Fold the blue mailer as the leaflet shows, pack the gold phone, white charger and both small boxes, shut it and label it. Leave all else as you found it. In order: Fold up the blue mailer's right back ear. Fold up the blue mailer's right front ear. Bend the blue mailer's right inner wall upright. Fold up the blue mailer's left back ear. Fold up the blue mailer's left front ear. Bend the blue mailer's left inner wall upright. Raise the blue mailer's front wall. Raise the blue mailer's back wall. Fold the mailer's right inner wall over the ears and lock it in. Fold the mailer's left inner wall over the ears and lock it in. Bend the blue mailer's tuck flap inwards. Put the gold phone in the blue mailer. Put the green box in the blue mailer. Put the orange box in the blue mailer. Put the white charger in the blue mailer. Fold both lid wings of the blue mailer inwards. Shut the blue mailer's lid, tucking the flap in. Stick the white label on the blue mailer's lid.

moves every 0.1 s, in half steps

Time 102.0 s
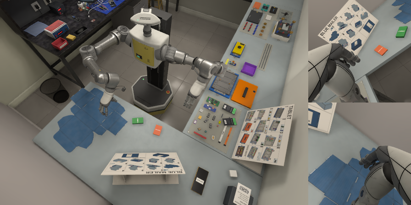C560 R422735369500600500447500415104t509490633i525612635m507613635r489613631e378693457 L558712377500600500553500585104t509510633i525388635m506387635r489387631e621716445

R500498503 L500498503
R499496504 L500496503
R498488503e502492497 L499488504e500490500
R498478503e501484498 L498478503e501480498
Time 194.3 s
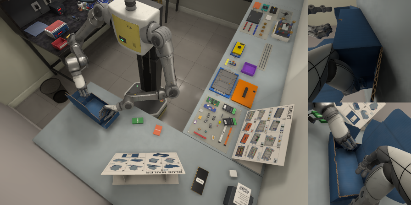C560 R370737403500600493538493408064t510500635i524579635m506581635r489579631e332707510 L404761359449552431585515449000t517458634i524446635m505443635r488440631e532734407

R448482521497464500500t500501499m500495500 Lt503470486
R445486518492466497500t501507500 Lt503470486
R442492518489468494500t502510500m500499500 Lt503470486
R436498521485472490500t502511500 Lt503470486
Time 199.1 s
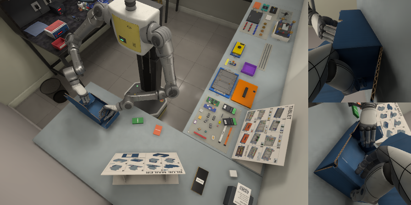C560 R362753392478592468579498439037t514524635i525578635m506576635r489577631e332707506 L404761359449551431585516449000t517458634i524446635m505443635r488440631e532734408

Ri499498500 Lt503471487
Lt503471487
Ri499497500 Lt503471487
Rt501503500i500497500 Lt503471487
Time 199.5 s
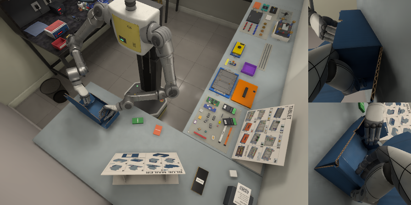C560 R362754391470590468579504439037t514524634i524578635m506576635r489577631e333708504 L404761359449551431585516449000t517458634i524446635m505443635r488440631e532734408

R494506498499496504500t500501500i500499500m500498501r500497500 Lt503471487
R488514496496488512500i501500500m500496501r500495500 Lt503471487
R485522493492486517500m500495500r500495500 Lt503471487
R488526496493490515500i500499500m500494500r500495500 Lt503471487
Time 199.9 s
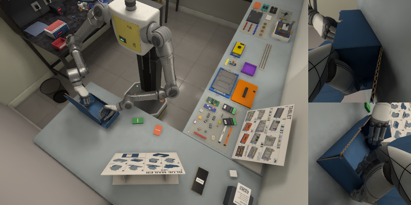C560 R361755390467587463582507443035t514525634i525579636m506574636r489572631e332708504 L404761359449551431585516449000t517458634i524446635m505443635r488440631e532734408

R491528498494496511500t500506499i499496499m500498499r500498500 Lt503471487
R494526501497500508500t501508498i499495499m500498499r500499500 Lt503471487
R493522502498500503500t500507499 Lt503471487
R492520501497500500500t500504499i500498500 Lt503471487
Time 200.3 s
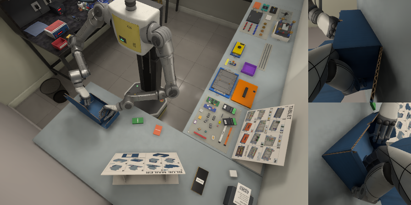C560 R359760390463584459583509445025t516532633i524576635m506572635r489570631e334710506 L404761359449551431585516449000t517458634i524446635m505443635r488440631e532734408

R490520503497500498500t499501500 Lt503471487
R492518504495500496500t499500500 Lt503471487
R491514505492500494500t499500500 Lt503471487
R491512505492500491500t499502500i500497500 Lt503471487
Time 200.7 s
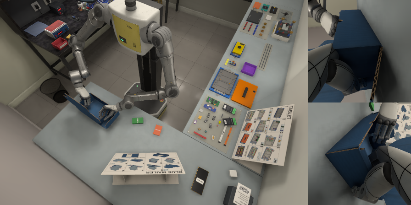C560 R359762390467583455583503445025t516533633i524576635m506572635r489570631e335711508 L404761359449551431585516449000t517458634i524446635m505443635r488440631e532734408

R491510505493500489500t499503499i500496499m500497499 Lt503471487
R492508504495502491500t500504499 Lt503471487
R492506504496502492500t499504499i500495499 Lt503471487
R492506504496500492500t499504499m500496499 Lt503471487
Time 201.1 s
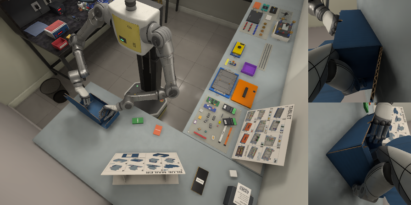C560 R358762390472583451583495444021t516536632i524575635m506573635r489571631e335711511 L404761359449551431585516449000t517458634i524446635m505443635r488440631e532734408

R492506504496500492500t499504499i500494499r500498499 Lt503471487
R492506504t499504499m500495499 Lt503471487
R492506504500500497500t500507498i499491499m500492499 Lt503471487
Rt500508497i499491498m500492498 Lt503471487
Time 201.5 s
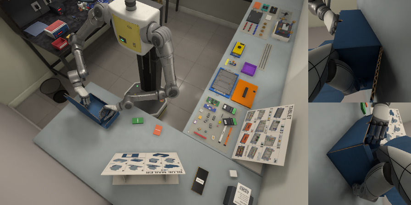C560 R358763390475583449583491445018t517538632i524574635m506572635r489571631e334710512 L404761359449551431585516449000t517458634i524446635m505443635r488440631e532734408

R492508504t500509497i499490498m500491498 Lt503471487
R492508504500502500500t500509497r500497499 Lt503471487
Rt500509497i499490497 Lt503471487
R495508503t499510497m500491497 Lt503471487
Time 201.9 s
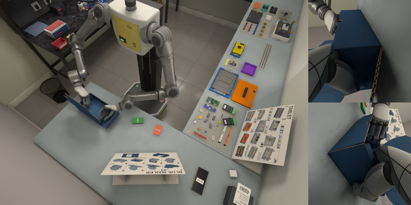C560 R358763390475582449583491445015t517540631i524572635m506571635r489570631e334710513 L404761359449551431585516449000t517458634i524446635m505443635r488440631e532734408

Rt500511496i499489497m500490497r500497499 Lt503471487
Rt500512496 Lt503471487
Rt500513495i499489497m500490497r500497499 Lt503471487
R495506503t500514495i499489497m500490497 Lt503471487
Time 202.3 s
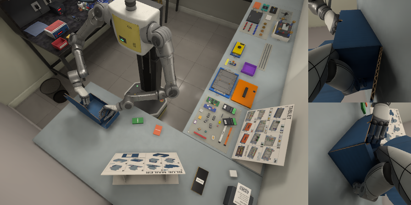C560 R358763390475582449583491445013t517541631i524571634m507570635r489570630e334710513 L404761359449551431585516449000t517458634i524446635m505443635r488440631e532734408

Rt500515495i499488497m500489497r500497499 Lt503471487
Rt500516494m499489496 Lt503471487
Rt500517493i499486496m499488496r500496499 Lt503471487
R495508503502500497500t500519493m499487496 Lt503471487
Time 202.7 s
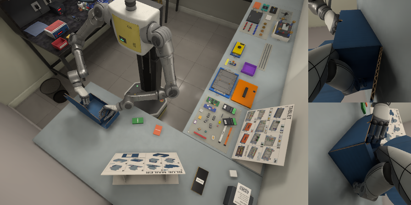C560 R358763390475582449583491445011t517542631i525569635m506569635r489569630e334710513 L404761359449551431585516449000t517458634i524446635m505443635r488440631e532734408

R492508504502500494500t500519493 Lt503471487
Rt500518493 Lt503471487
Rt500517493i498487496m500488495r500496499 Lt503471487
Rt499517493m500487495 Lt503471487
Rt499517493 Lt503471487
Rt499517493 Lt503471487
Rt499517493 Lt503471487
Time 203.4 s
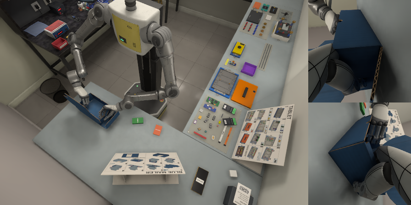C560 R357763391477583449583489445009t518543631i524568635m507568635r489569631e333709513 L404761359449551431585516449000t517458634i524446635m505443635r488440631e531734408

Rt499517493 Lt503471487
Rt499517493i499487495 Lt503471487
R495508503t499516493 Lt503471487
R495510503t499516493 Lt503471487
R493510505t498516493 Lt503471487
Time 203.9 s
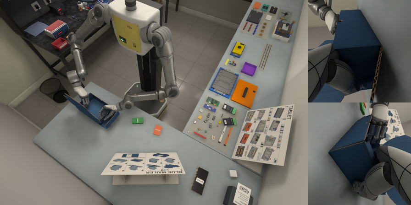C560 R357763391477583449583489445008t518543631i525568634m507568635r489569631e333709513 L404761359449551431585516449000t517458634i524446635m505443635r488440631e531734408

R493510505t498516494m499487495 Lt503471487
Rt498515494 Lt503471487
Rt498515494 Lt503471487
Rt498515494 Lt503471487
Rt498515494m500487494 Lt503471487
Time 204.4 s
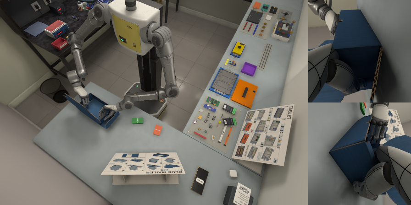C560 R357763391477583449583489445008t518544631i525568634m506568635r489569631e333709513 L404761359449551431585516449000t517458634i524446635m505443635r488440631e531734408

Rt498515494 Lt503471487
Rt497515494 Lt503471487
Rt497515494r500496499 Lt503471487
R495510503t497512495i499490496m499489495 Lt503471487
R495516503493504502500t496508497i499492498m499490496 Lt503471487
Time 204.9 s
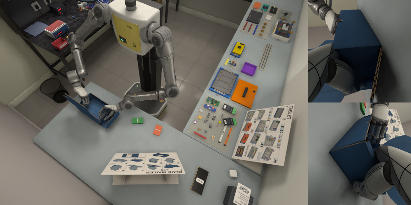C560 R357763391477583449583489445007t518544631i525567634m507568635r489569631e333709513 L404761359449551431585516449000t517458634i524446635m505443635r488440631e531734408

R495522503484508508500t495505498i499494498m500491496r500497500 Lt503471487
R493524502478508508500t495503499i499496499m500491497r500498500 Lt503471487
R493524502477506510500t495502500i500499500m500493498 Lt503471487
R492524501480504512500t499505499i500498500m500496500 Lt503471487
